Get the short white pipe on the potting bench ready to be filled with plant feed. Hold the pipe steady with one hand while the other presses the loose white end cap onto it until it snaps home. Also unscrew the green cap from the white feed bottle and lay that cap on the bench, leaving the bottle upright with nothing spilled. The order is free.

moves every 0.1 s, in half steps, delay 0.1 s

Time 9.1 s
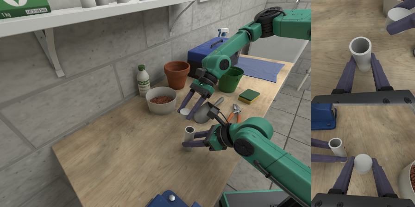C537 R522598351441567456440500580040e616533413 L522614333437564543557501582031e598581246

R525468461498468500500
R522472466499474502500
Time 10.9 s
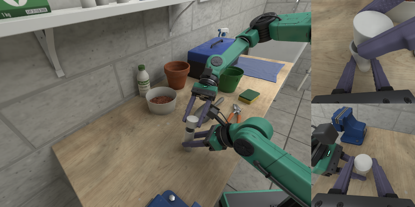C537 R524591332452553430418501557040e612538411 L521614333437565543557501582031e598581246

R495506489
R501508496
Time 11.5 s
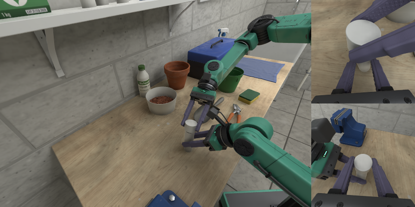C537 R523593330451550429418501557040e610540410 L522614333437564543557501582031e598581246

R498500490505500497500
R500500490513500493500
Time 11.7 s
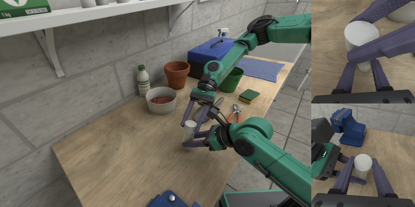C537 R522594330451551429418501557040e610540410 L521614333437564543557500583031e598581246

R500500490519500487500
R500502492523500484500
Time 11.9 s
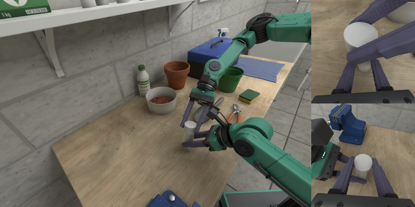C537 R522594329453557432418500557040e608538410 L521614333437564543556500583031e598581245

R501504496518500489500
R502506500509500496500
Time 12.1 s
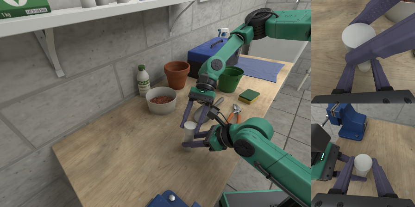C537 R522595329457565437418500557040e603533408 L521614333436564543556500583031e598581245

hold
hold
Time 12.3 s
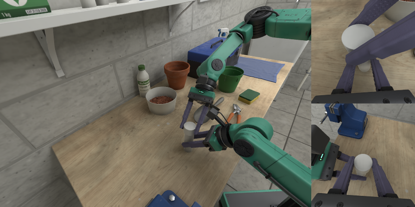C537 R522596329457567439418500557040e602532407 L521614333437565543557500582031e598581246

hold
hold
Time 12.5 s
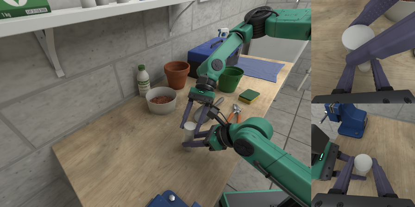C537 R522596329457567439418500557040e602532407 L522614333437565543557500582031e598581246

R501500496
R501504496
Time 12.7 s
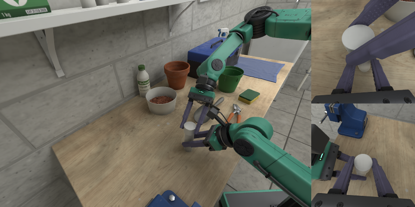C537 R522596329457567439418500557040e602532407 L521614333437564543557500582031e598581246

R503508497
R503510497
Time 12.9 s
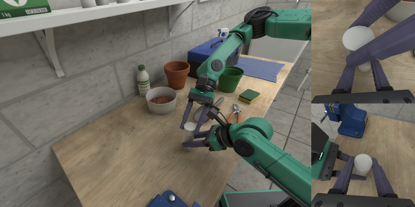C537 R522596329457567439418500557040e602532407 L521614333437564543557500582031e598581246

R501508498
R501508498
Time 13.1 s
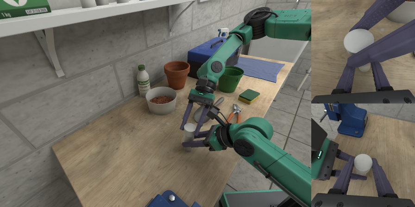C537 R522598329457567439418500557040e602532407 L522614333437564543557500582031e598581246

R501510498
R503510497
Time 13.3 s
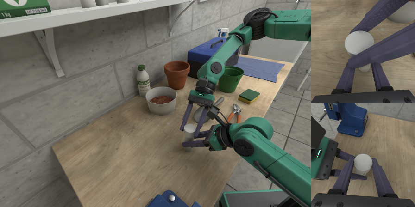C537 R522599329457567439418500557040e602533407 L522614333437565543557500582031e598581246

R501508498500500500500
R501510498
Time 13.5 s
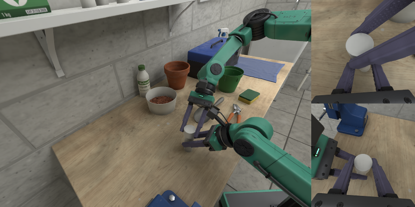C537 R522600329457566439418500557040e601533407 L521614333437565543557500582031e598581246

R501516498
R503520497
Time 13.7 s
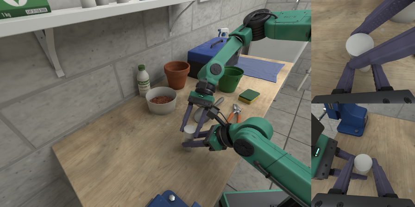C537 R522600329457566438418500557040e601534407 L521614333437565543556500583031e598581246

R503524497
R501528498
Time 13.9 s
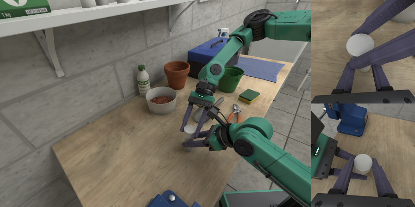C537 R522600329457566438418500557040e601534407 L521614333437565543556500583031e598581246

R501532498
R500500498502500500500 L500500498500500500500
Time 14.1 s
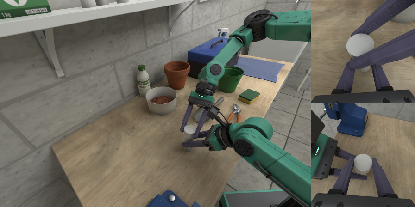C537 R522600329456565438418500557040e601535407 L521614333437565543556500583031e598581246

R501500498503500497500
hold
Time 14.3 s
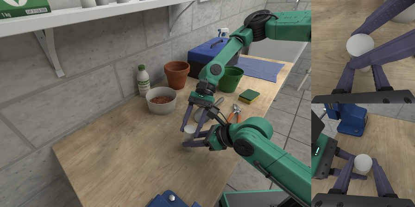C537 R522600329456566438418500557040e602535407 L521614333437564543557500583031e598581246

hold
hold
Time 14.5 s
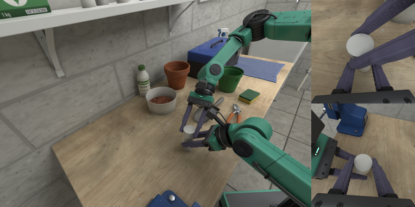C537 R522600329457566438418500557040e602534407 L521614333437565543556499583031e598581246

hold
R504496499
R504494499501500498500
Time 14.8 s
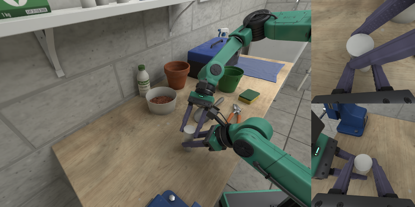C537 R522600329457566438418500557040e602534407 L521614333437565543557500582031e598581246

hold
R503492497
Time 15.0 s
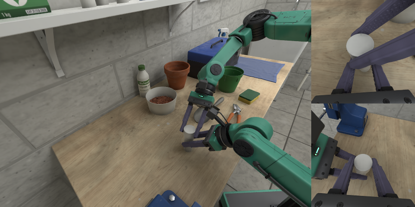C537 R522600329457566439418500557040e602534407 L521614333437565543557499582031e598581246

hold
R503494497
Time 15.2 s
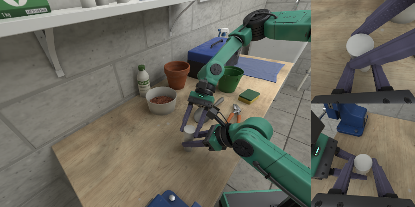C537 R522600329457566439418500557040e602534407 L521614333437565544557499582031e598581246

R503496497500500498524 L499502496498500500533
R504498499501500498500
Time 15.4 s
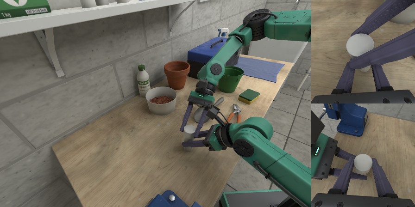C537 R522600329457566439418500557040e602534407 L521614333437565544557499582031e598581245

R504496501501500498532 L500494498500498500532
R508480506 L511476493
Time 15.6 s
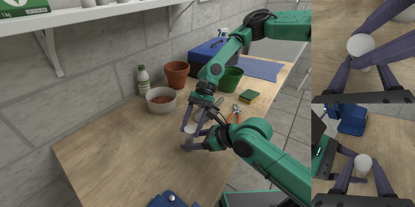C537 R522600329457567439418500557051e602534407 L521614333437565543557500582064e598581246

R510460514500502500508 L523456484500500502509
R506444532500508502500 L535438477500500500500
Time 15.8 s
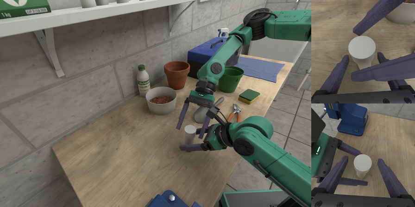C537 R523598330458567439418501557072e602533408 L522612333437565543556499583069e598581245

R498444548500518502500 L544424477499500496500
R483462558499526504500 L548416484493500487500
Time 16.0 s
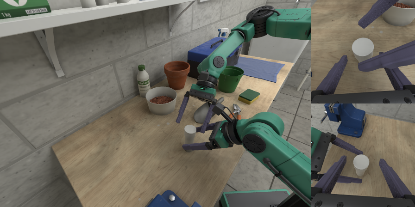C537 R523592333456567440420500560080e606531409 L525606330437565543556499583078e599581242

R472484563500532506500 L548416494485500479500e443456512
R467494566500534506500 L544422503481500474500e419434524
